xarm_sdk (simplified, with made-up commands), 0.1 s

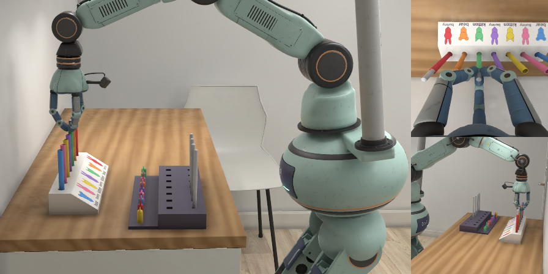R 628 17 157, 1 0 -100, 51 86 1, 2, tips 0 -11 145, 7 4 145, -7 3 145. Base. Camera 429 1638 558, -9 -96 -26, -100 9 2
arm.set_servo_cartesian([628.1, 17.3, 156.9, 179.4, 0.6, 149.5])
arm.set_gripper_position(12)
arm.move_thumb(0.0, -10.8, 145.2)
arm.move_index(7.3, 4.5, 144.6)
arm.move_middle(-7.0, 3.2, 145.1)
base.move(0.0, 0.0, 0.0)

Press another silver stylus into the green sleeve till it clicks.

arm.set_servo_cartesian([628.2, 17.3, 159.4, 179.7, 0.4, 149.4])
arm.set_gripper_position(1)
arm.move_thumb(0.0, -12.4, 145.2)
arm.move_index(8.4, 4.5, 144.7)
arm.move_middle(-7.5, 3.7, 145.2)
